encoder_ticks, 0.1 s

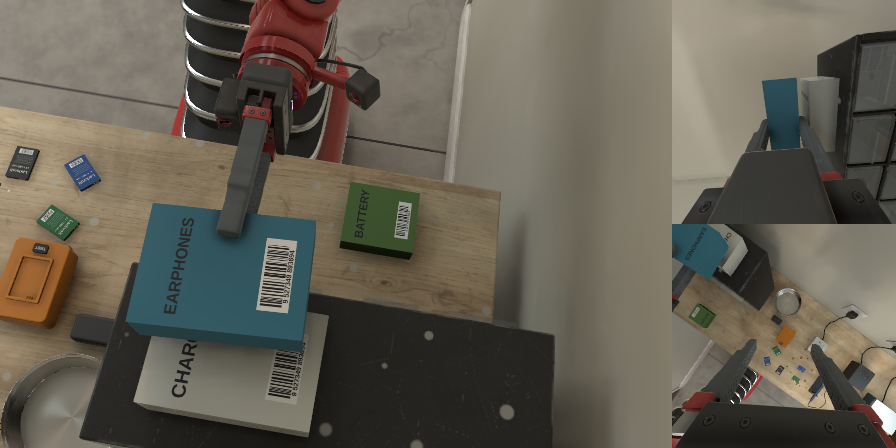R joints 48 33 -31 10 15 -39 172, 700 -119 502, 24 17 -95, 51 -86 -2, 80. L joints -15 1 27 28 -12 -11 -26, 721 184 393, 100 -2 0, 0 0 -100, 40. Torso joints 867. Camera 902 270 872, -39 -1 -92, -16 99 5
2589,2419,1700,2161,2213,1607,4009,80,1881,2055,2356,2362,1914,1922,1756,40,867

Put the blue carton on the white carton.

2590,2419,1700,2162,2214,1606,4009,80,1872,2065,2371,2336,1953,1955,1756,30,867
